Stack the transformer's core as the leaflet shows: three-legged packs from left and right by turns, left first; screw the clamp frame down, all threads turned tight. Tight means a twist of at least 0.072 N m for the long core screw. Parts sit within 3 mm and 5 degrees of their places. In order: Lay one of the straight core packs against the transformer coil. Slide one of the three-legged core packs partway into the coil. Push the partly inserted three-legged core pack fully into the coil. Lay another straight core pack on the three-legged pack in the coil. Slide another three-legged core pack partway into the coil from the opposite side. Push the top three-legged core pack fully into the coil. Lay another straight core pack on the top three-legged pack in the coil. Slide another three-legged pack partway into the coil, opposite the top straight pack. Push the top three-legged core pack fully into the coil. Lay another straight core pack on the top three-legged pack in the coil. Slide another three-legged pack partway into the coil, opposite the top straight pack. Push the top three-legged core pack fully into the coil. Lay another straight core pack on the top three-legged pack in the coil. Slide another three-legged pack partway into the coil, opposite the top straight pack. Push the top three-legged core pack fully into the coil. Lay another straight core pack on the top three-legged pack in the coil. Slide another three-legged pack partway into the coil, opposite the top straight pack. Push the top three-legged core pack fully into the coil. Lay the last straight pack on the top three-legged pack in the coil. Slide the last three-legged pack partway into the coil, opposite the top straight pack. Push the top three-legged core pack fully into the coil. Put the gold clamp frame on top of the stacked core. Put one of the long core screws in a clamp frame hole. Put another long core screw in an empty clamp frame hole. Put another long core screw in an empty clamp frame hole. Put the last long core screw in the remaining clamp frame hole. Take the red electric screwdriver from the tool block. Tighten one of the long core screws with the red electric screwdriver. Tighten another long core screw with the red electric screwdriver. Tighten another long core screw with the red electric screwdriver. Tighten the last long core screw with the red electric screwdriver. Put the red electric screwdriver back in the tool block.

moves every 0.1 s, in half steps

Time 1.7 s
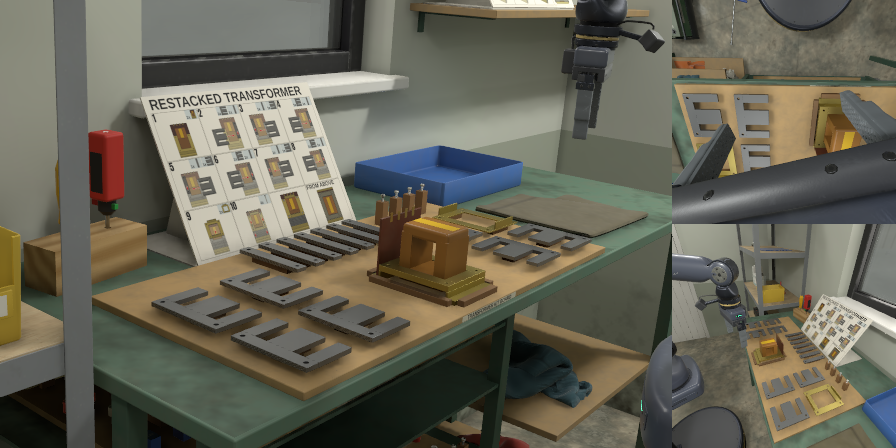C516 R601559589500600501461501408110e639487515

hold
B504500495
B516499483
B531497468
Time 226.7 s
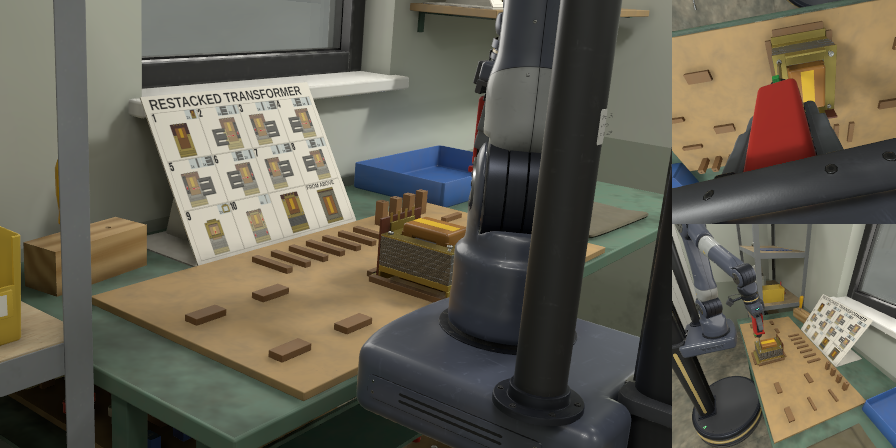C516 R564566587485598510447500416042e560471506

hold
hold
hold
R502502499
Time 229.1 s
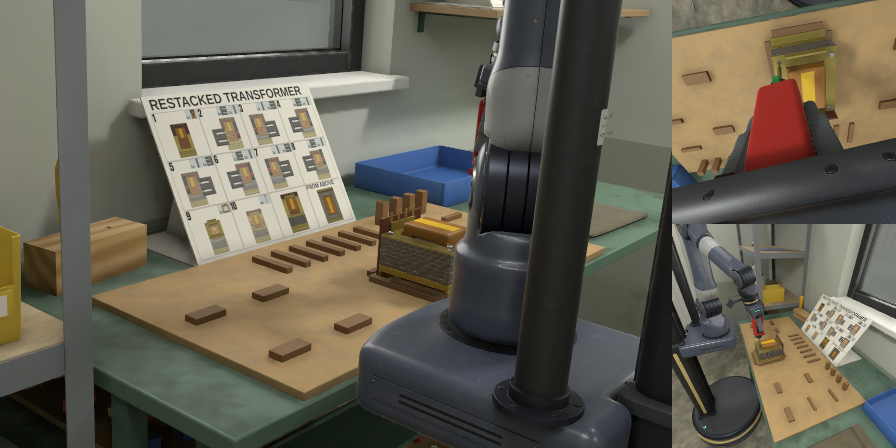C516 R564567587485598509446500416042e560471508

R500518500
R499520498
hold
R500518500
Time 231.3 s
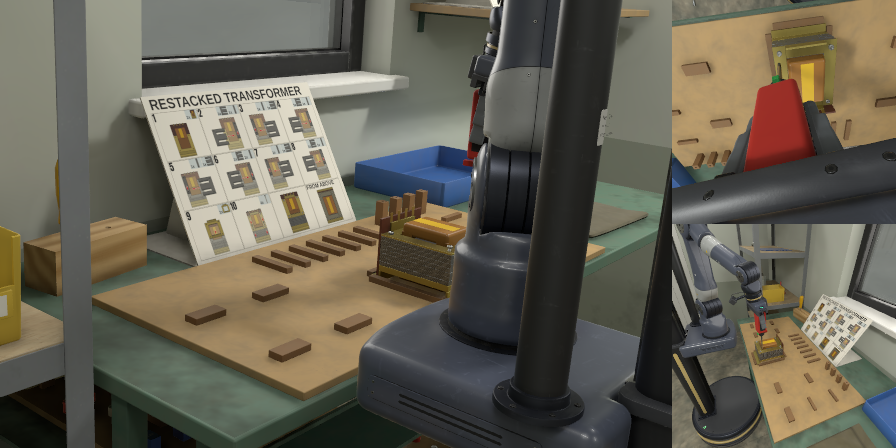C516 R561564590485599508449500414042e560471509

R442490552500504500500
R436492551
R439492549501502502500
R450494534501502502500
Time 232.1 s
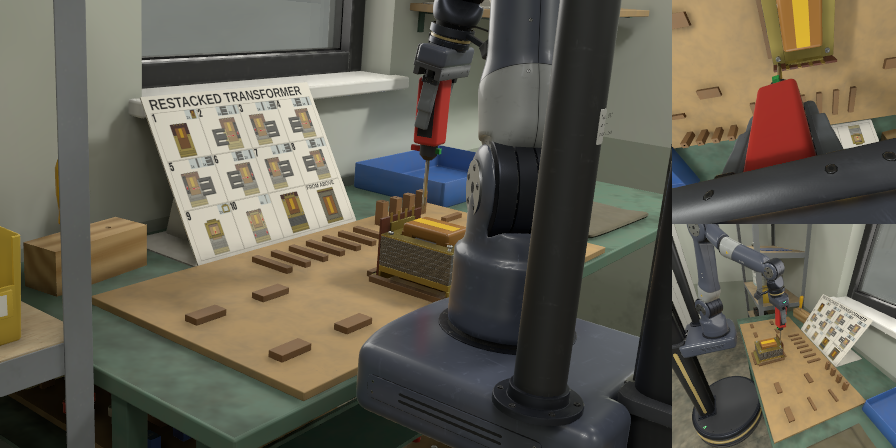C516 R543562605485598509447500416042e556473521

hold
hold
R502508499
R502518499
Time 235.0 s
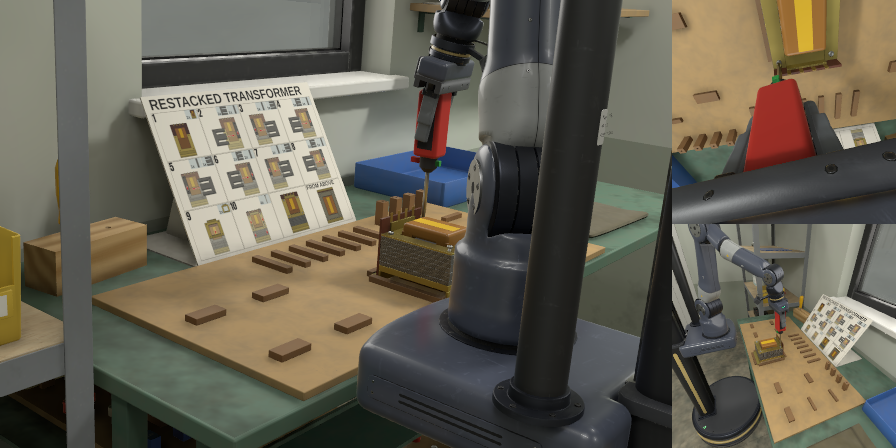C516 R543567605485598509447500415042e556474523

hold
hold
R502520499
hold
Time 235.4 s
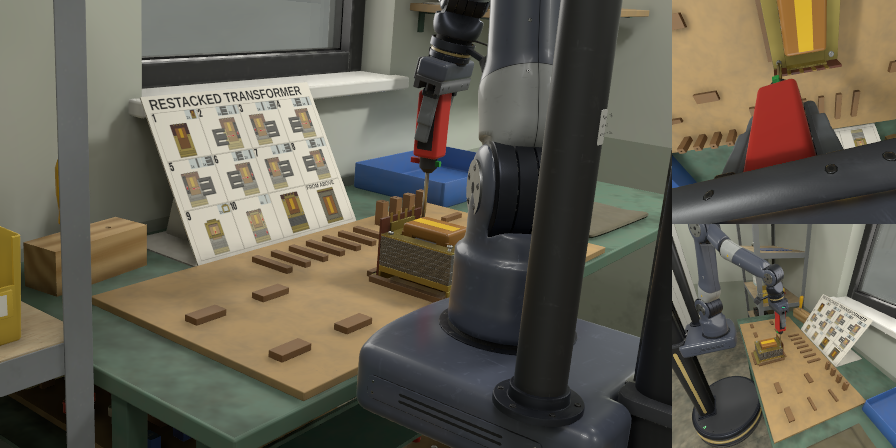C516 R543567605485598510447500415042e556474523

hold
hold
hold
R502520499
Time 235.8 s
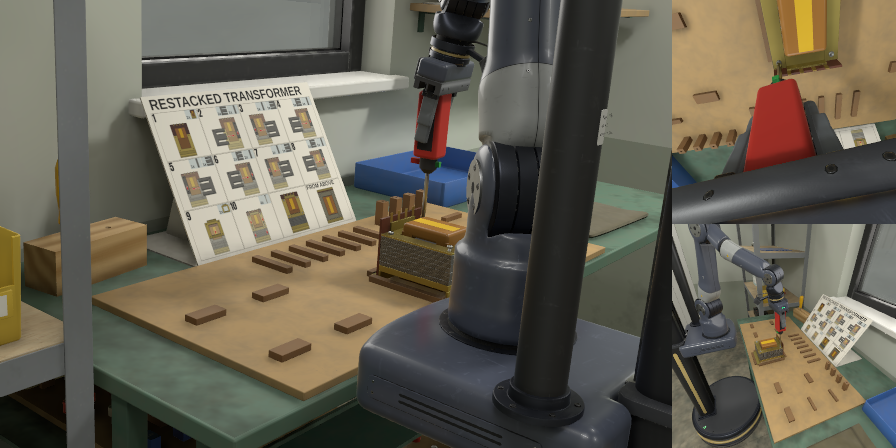C516 R543568605485598510447500415042e556474523

hold
hold
R502518499
hold
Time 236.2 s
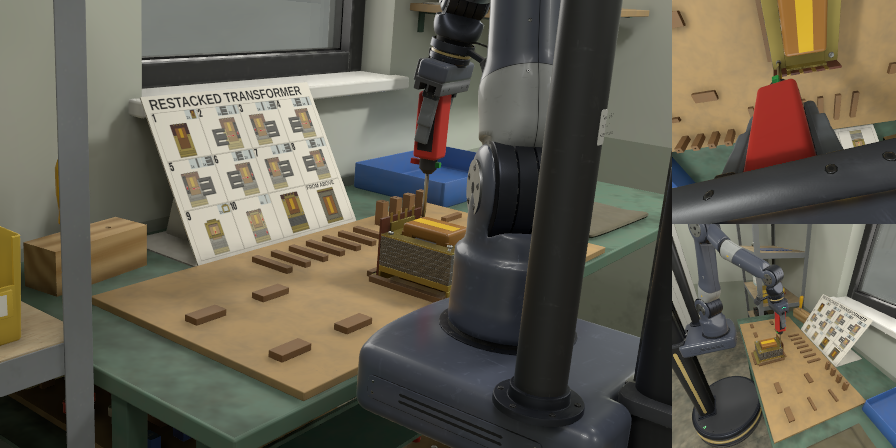C516 R543568605484598510448500415042e556474523

R502520499
hold
hold
R502514499497502497500
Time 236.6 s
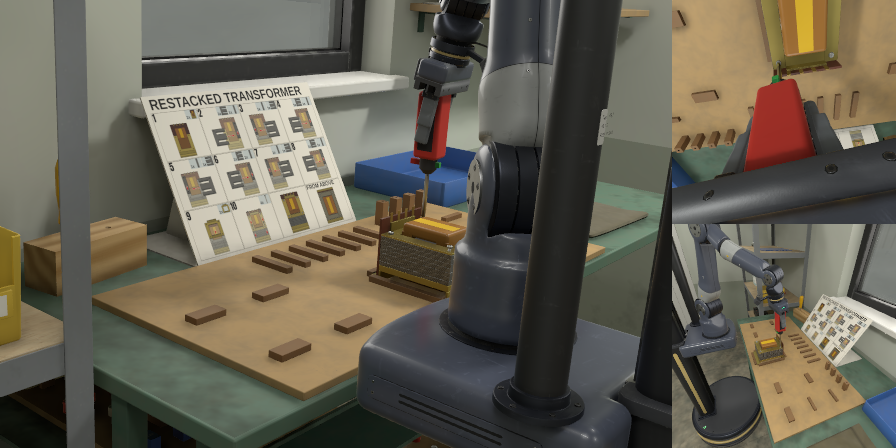C516 R543568605485598510448500415042e556474523

R502506499499496498500
R502492499
R503474497
R515458490
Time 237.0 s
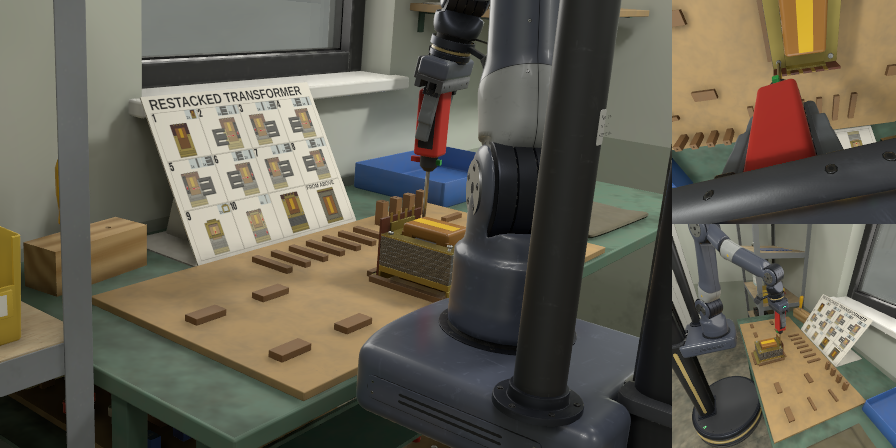C516 R543566604485598509449500414042e557474522

R525458477
R521468451500502500500
R514480423
R508490410500502500500
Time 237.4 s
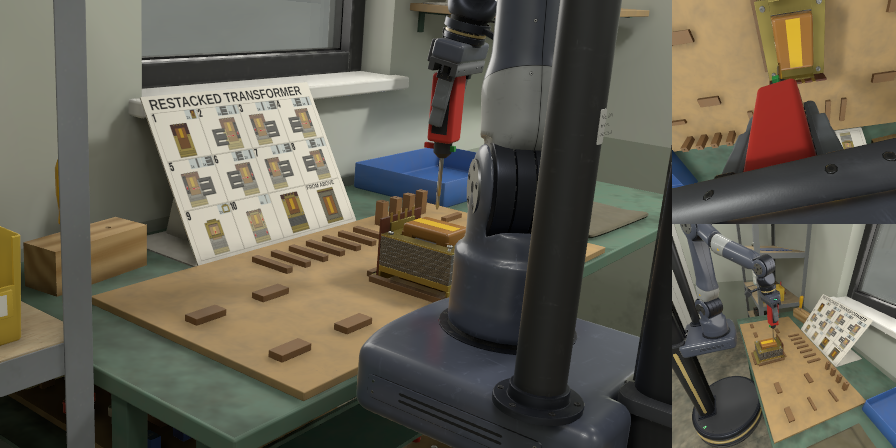C516 R547559594485599509448500414042e558471510

R503496411500502500500
R505500412499502498500
R506504417497502500500
R509512440498502501500
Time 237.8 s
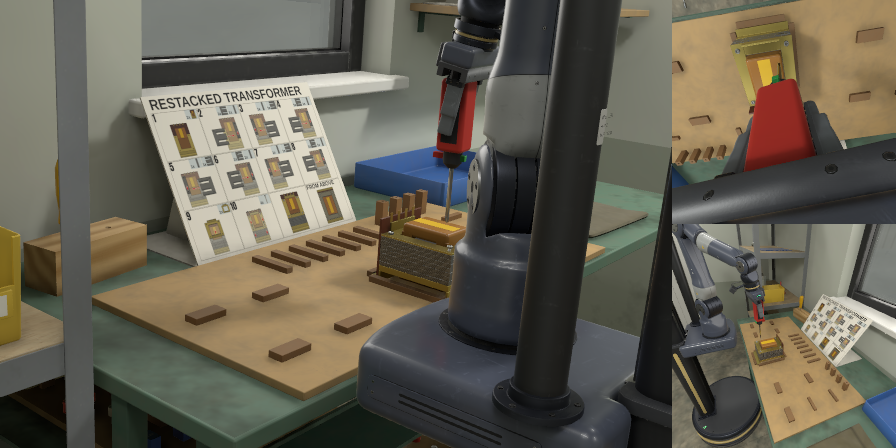C516 R548559575486599509447500415042e558470491

R510516465500502500500
R507512486
hold
R502498499
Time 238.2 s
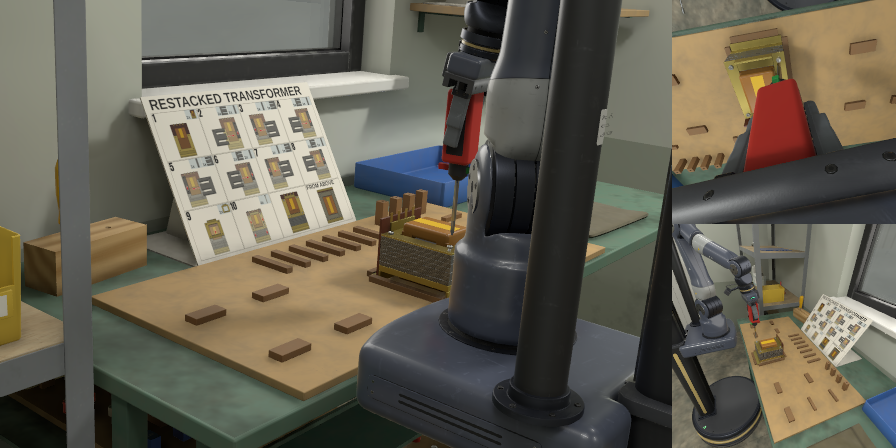C516 R550562570486599509446500416042e558471487

hold
R500498500
hold
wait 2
R500512500
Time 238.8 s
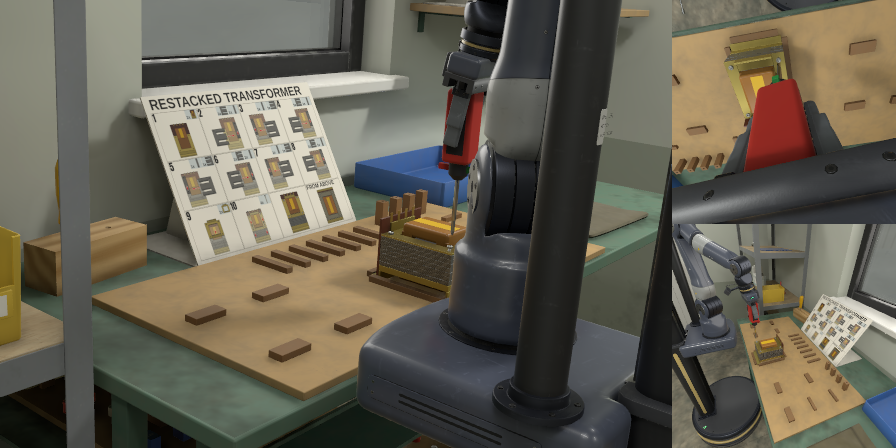C516 R550562570486599509446500416042e558471487

R498524501
R498518501
hold
hold
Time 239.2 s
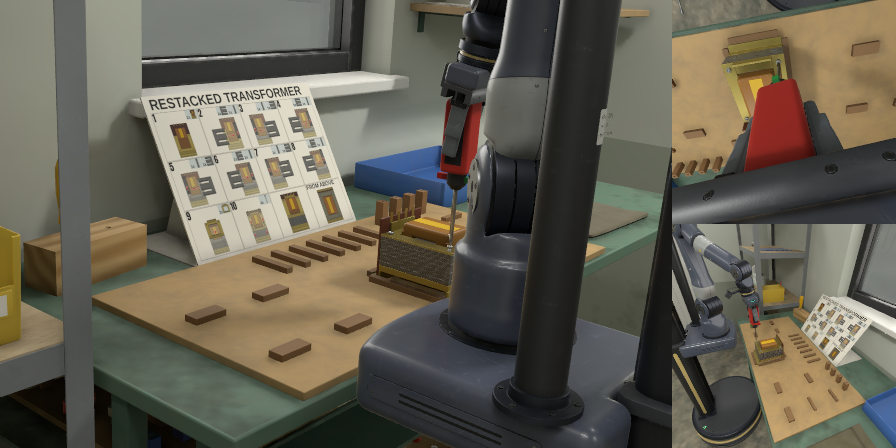C516 R549566570486599509446500416042e558470489

hold
R500500500
R500506500
R500512500
R501512502
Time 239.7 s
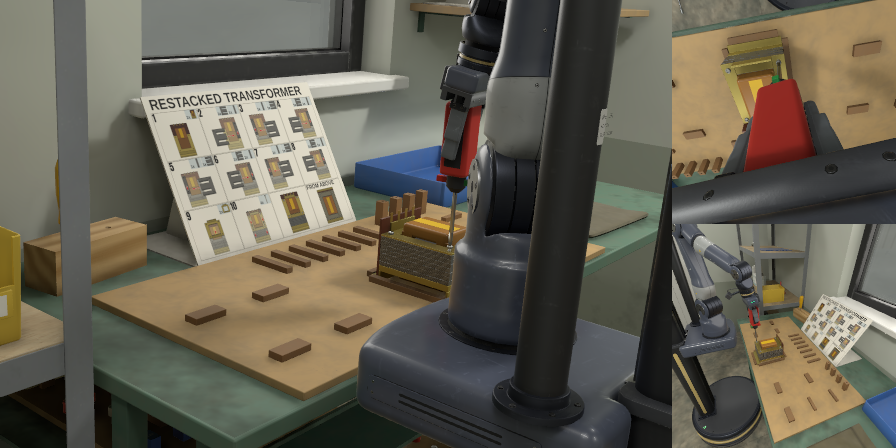C516 R549567570486599509446500416042e558470490

R502514499
R502516499
hold
hold
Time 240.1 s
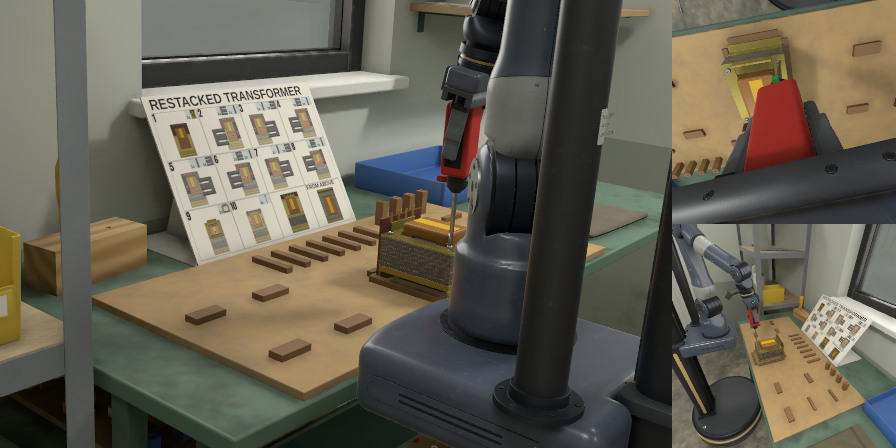C516 R550567570485598510446500416042e558470490

R500518500
hold
hold
hold
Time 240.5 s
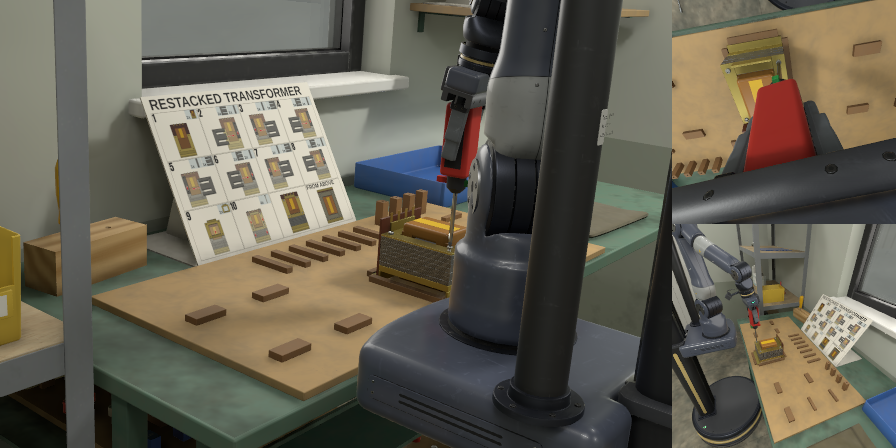C516 R550567570485598510446500416042e558470490

hold
hold
hold
hold
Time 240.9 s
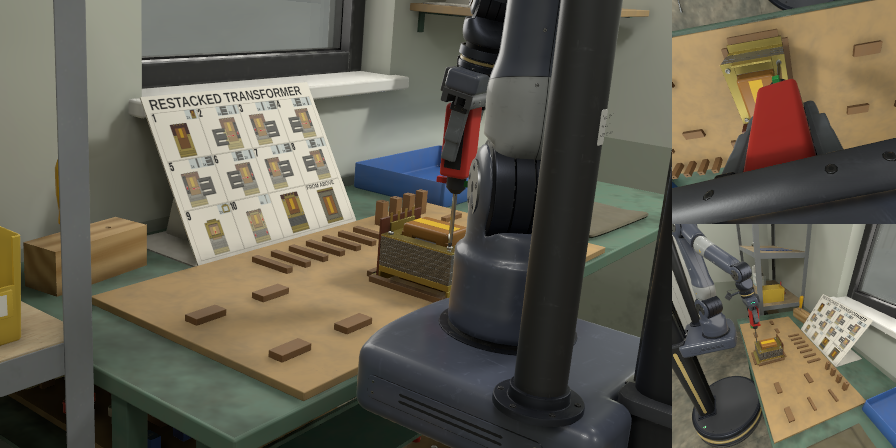C516 R550567570485598510446500416042e558470490

R502516499
hold
R500516500
R500518500
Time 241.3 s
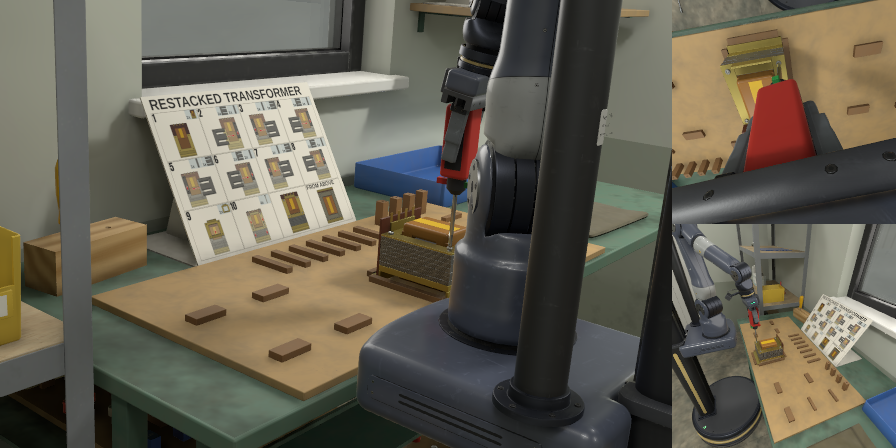C516 R550568570485598510446500416042e558470490

hold
hold
hold
R500516500
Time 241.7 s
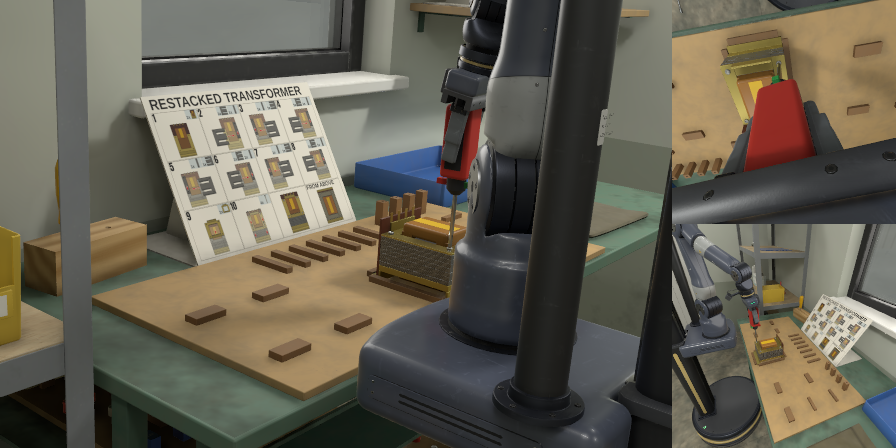C516 R550568570485598509446500416042e558470490

R500518500
hold
hold
hold
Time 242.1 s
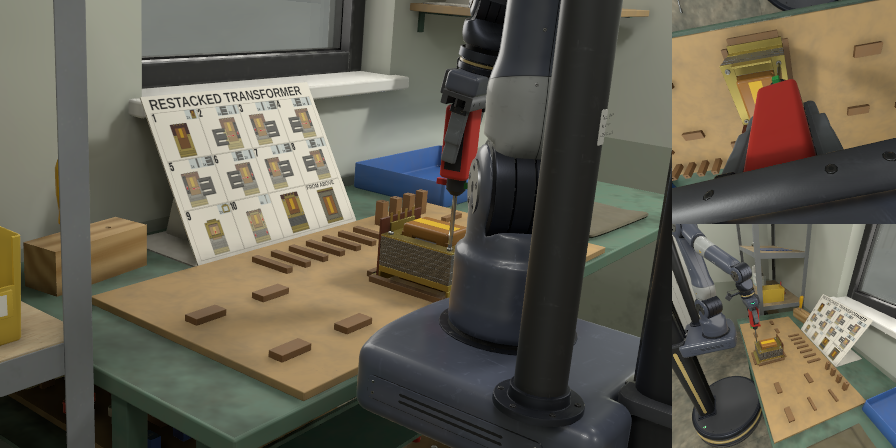C516 R550568570485598509446500416042e558470491

hold
hold
R500518500
hold
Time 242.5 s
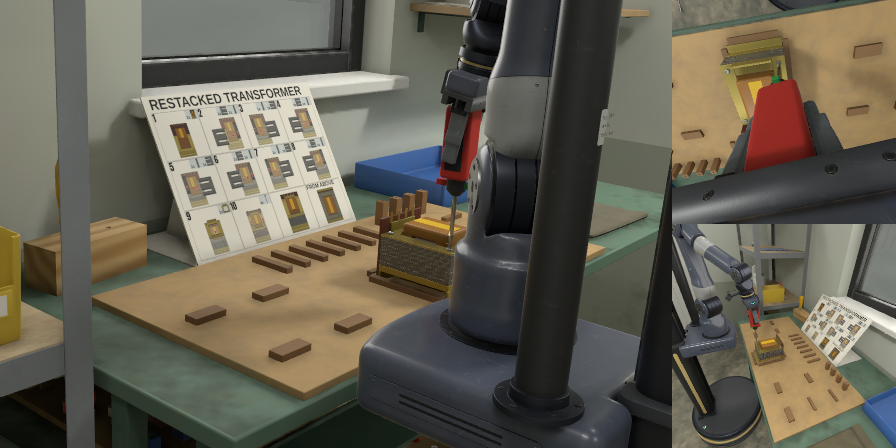C516 R550568570485598510448500415042e558470491

R500518500497504500500
hold
hold
R500512500497502500500
R500506500497498500500
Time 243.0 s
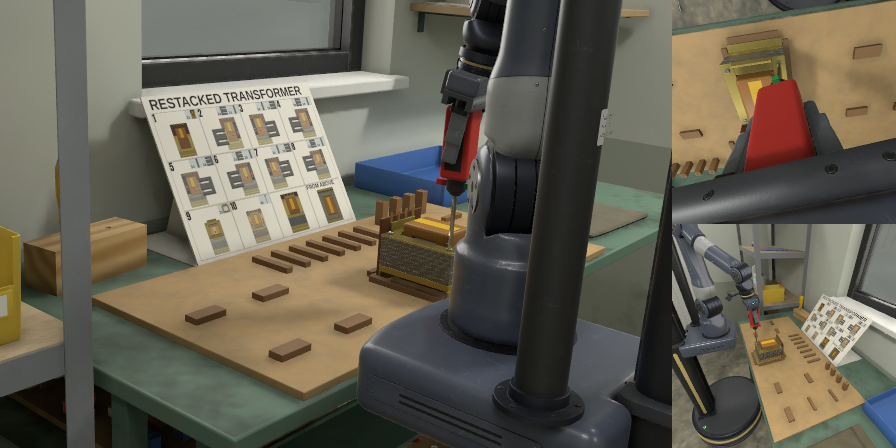C516 R550568570485598509448500414042e558470491

R500490500
R494474500
R470472505500500500500
R439484512
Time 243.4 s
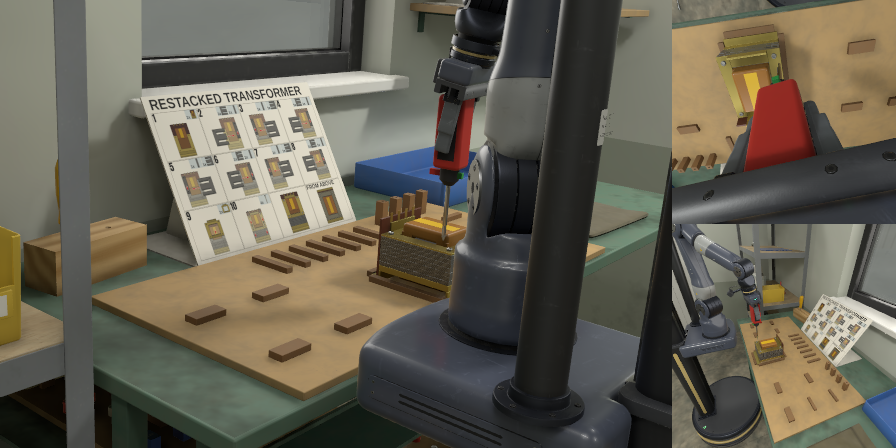C516 R545564571486599509449500414042e558470489

R412494517
R396496520
R392498521
R392500521
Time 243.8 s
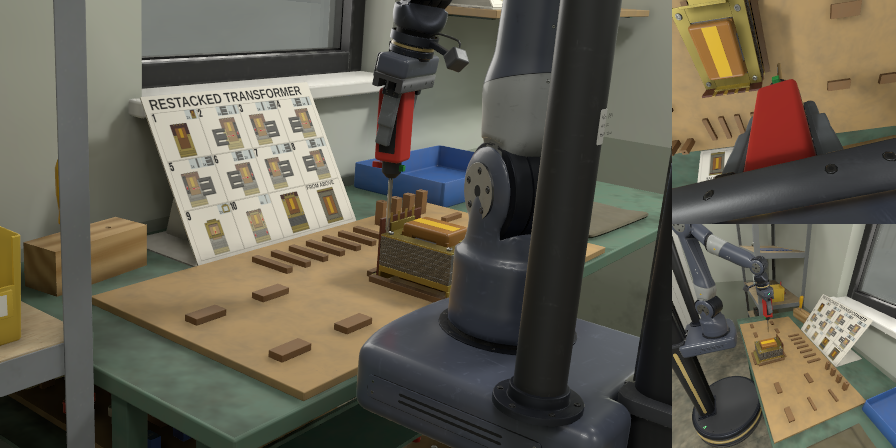C516 R522564575486599509449500414042e558470497

R391502519498502501500
R391502519
R392502521
R392502521
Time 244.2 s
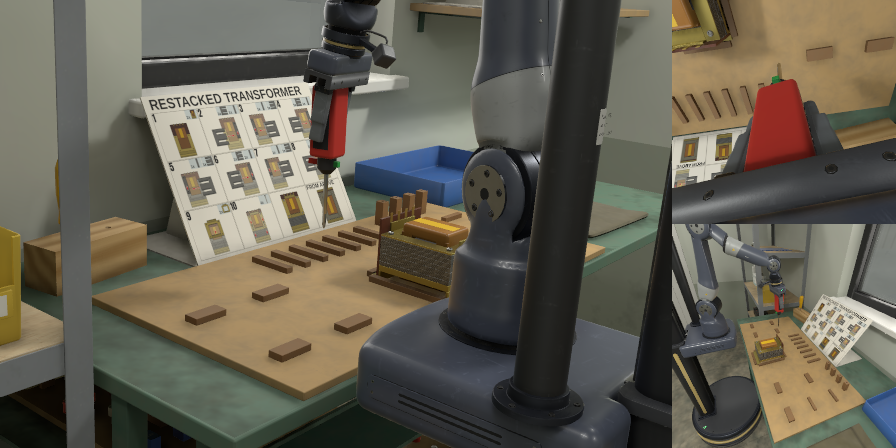C516 R498565580486599508448500415042e550471510

R393502519
R391504519501502502500
R391504519
R393504519
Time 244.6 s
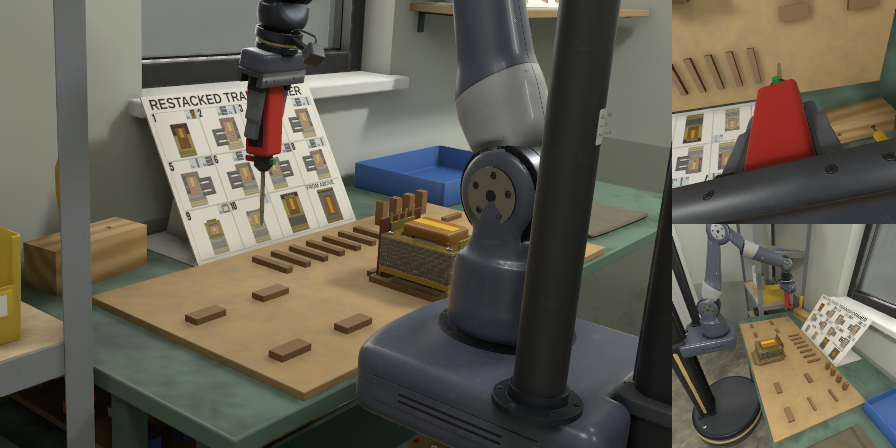C516 R474566584486599509447500415042e537475520

R395502521
R392504521
R392504521
R393504519500502500500
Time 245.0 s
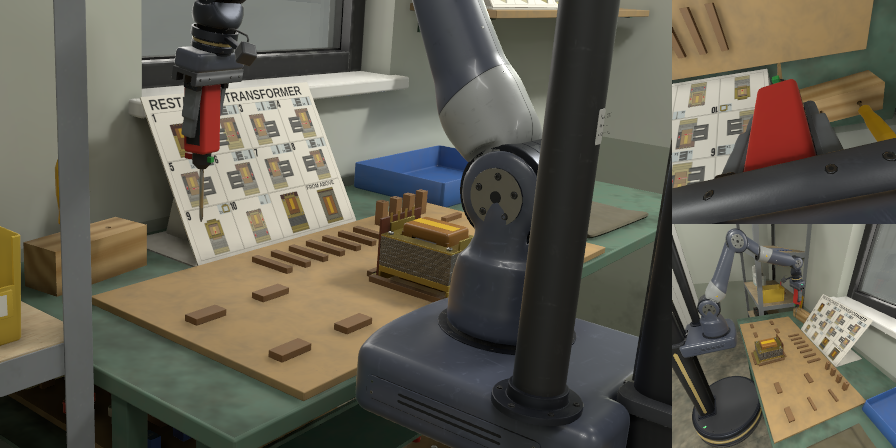C516 R450567588486599509447500415042e522484529

R392504521
R393506519
R396506520
R399504520
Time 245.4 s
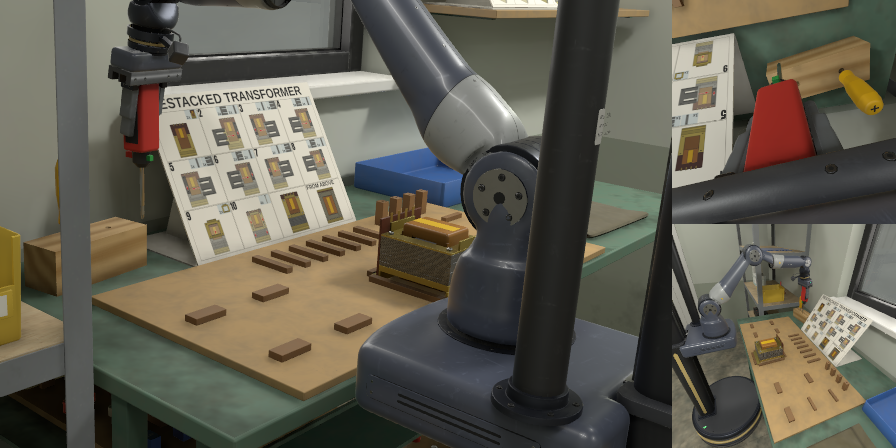C516 R426569593487599508446500416042e504500537

R415504514
R438502510
R470496507
R493496504
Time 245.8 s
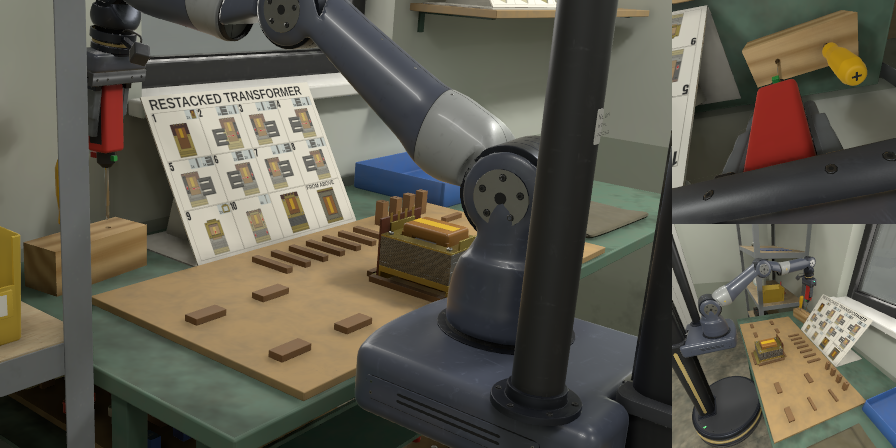C516 R414570595486599509446500416042e492516542

hold
hold
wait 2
R506496500
hold
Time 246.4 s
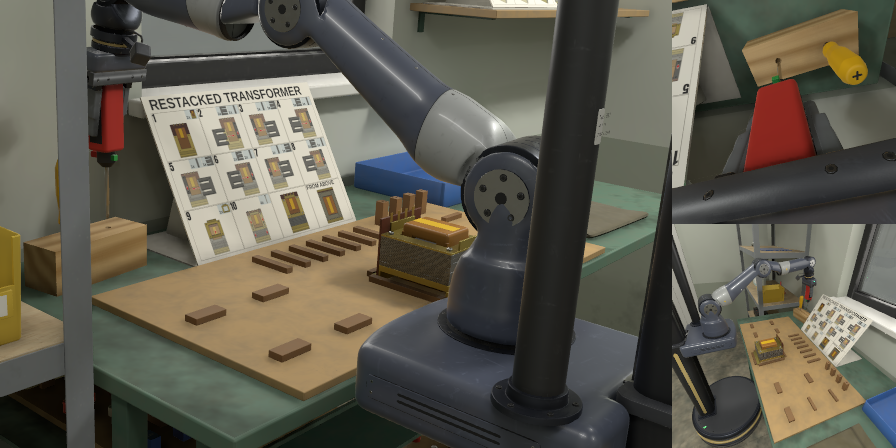C516 R415570595486599509446500416042e492516542

R504494499
hold
hold
hold
R504506499
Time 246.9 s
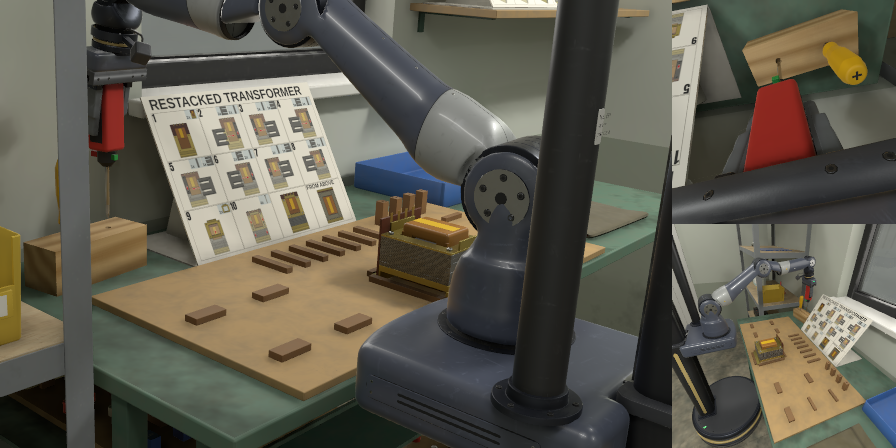C516 R415570595486599509446500416042e492516542

R506514498
R504518499
R503522500
R504534499
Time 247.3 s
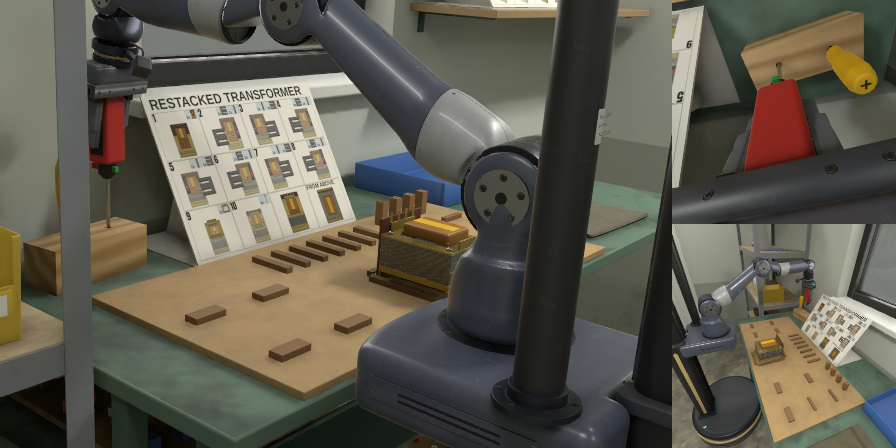C516 R415576595486599509446500416042e493516542

R504542499
R504546499500500500500
R504546499
R504534499
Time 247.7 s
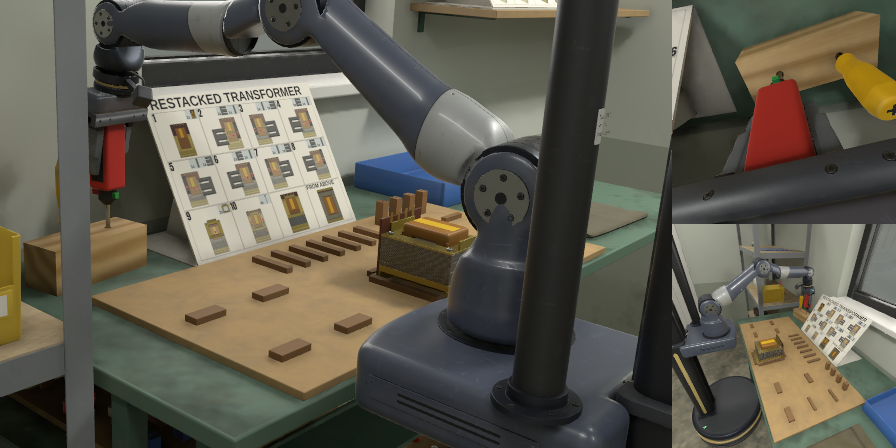C516 R415586595485598509446500416042e492516542

R504520499
R504508499
R504506499
hold
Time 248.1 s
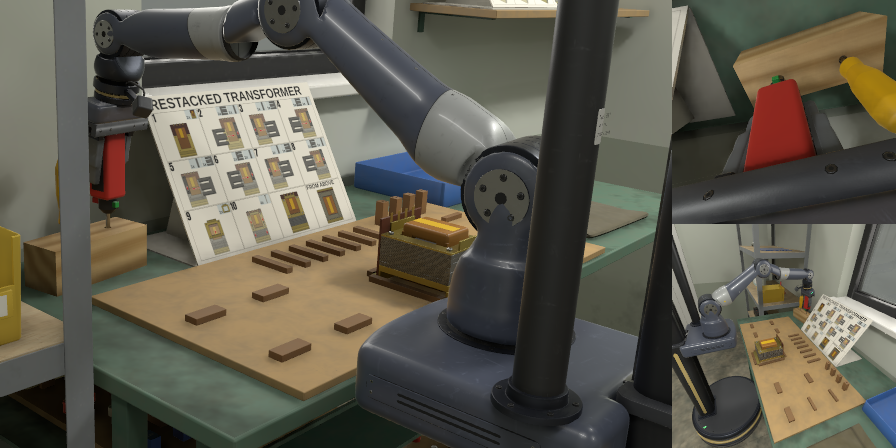C516 R415589595485598509446500416042e492517542

hold
hold
R504496499499500498522
hold
hold
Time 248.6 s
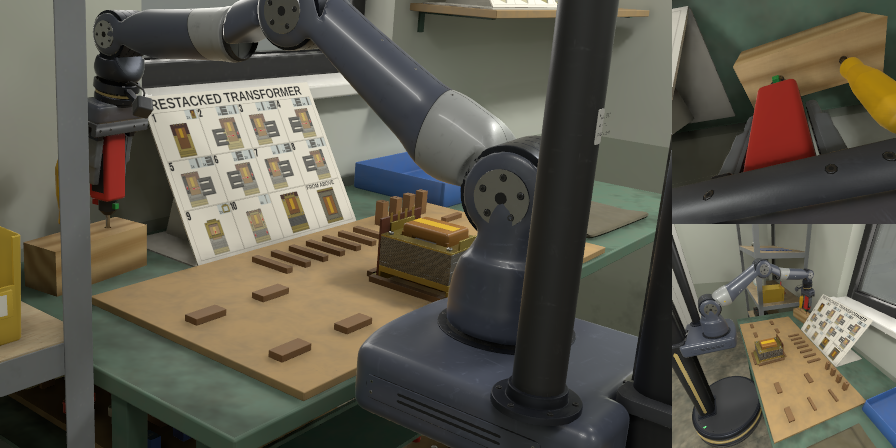C516 R415589595485599509446500416051e492517542

hold
hold
R502500499
R502494499
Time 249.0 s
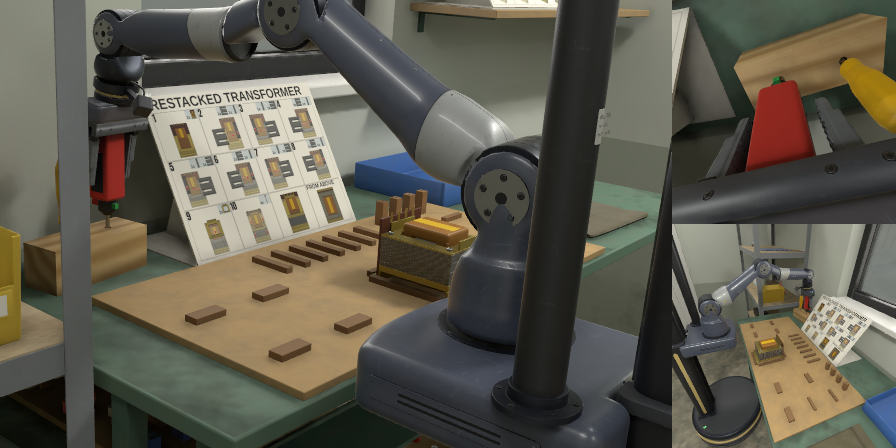C516 R415589595486599509446500416064e492517542

R506470498
R512440495
R515418493
R515412493
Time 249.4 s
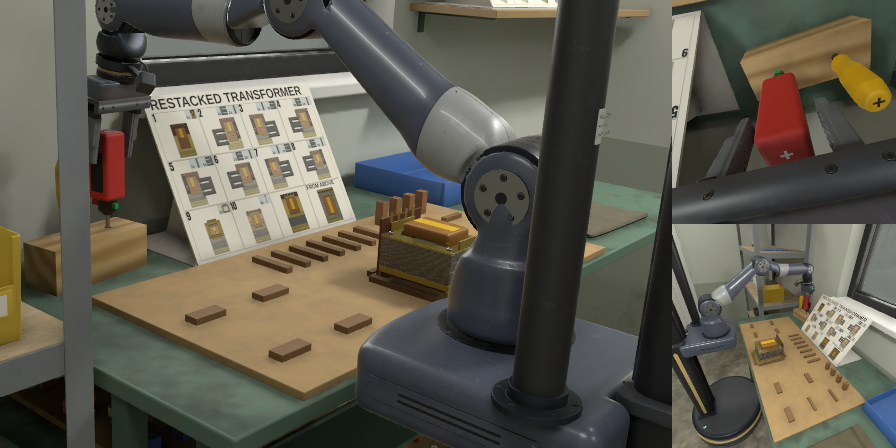C516 R417578594486599509446500416064e494513541

R513424494
R510442494
R507468496
hold
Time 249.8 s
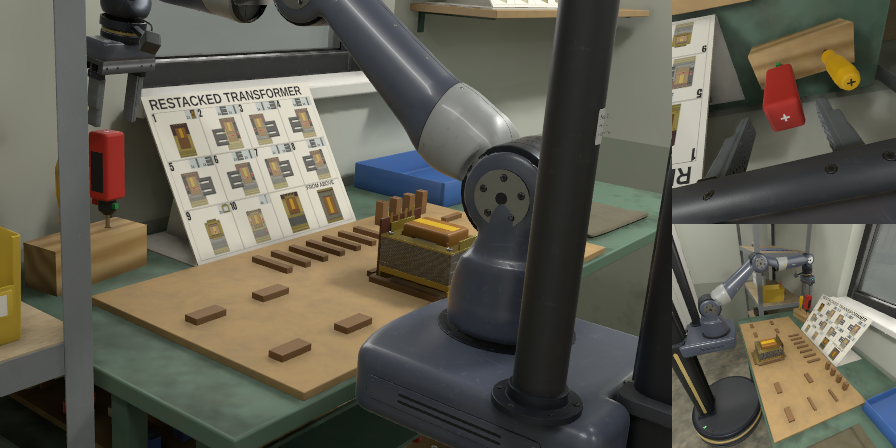C516 R418565593486599509446500416064e496509539

hold
hold
hold
hold
